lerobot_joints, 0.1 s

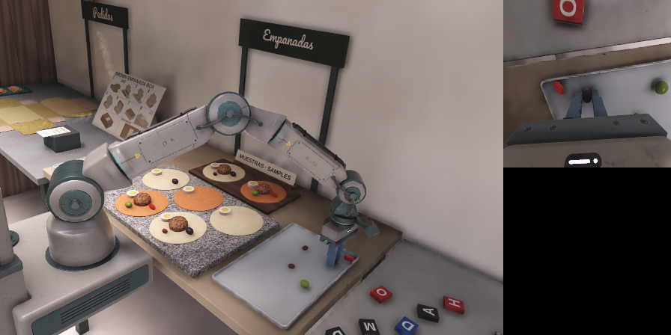R joints 29 57 -21 69 21 58 40, 547 -418 838, -1 0 -100, -100 5 1, 18. Torso joints 491. Base. Camera -276 -778 1489, 70 58 -42, 67 -74 9
{"j1.pos": 29.1, "j2.pos": 56.8, "j3.pos": -21.3, "j4.pos": 69.3, "j5.pos": 20.7, "j6.pos": 58.0, "j7.pos": 40.1, "grip.pos": 16, "t1.pos": 490.6, "forward.pos": 0.0, "left.pos": 0.0, "turn_left.pos": 0.0}

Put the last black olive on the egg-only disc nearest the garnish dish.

{"j1.pos": 28.9, "j2.pos": 55.7, "j3.pos": -21.6, "j4.pos": 69.1, "j5.pos": 20.4, "j6.pos": 59.2, "j7.pos": 40.3, "grip.pos": 14, "t1.pos": 490.7, "forward.pos": -0.1, "left.pos": 0.0, "turn_left.pos": 0.0}
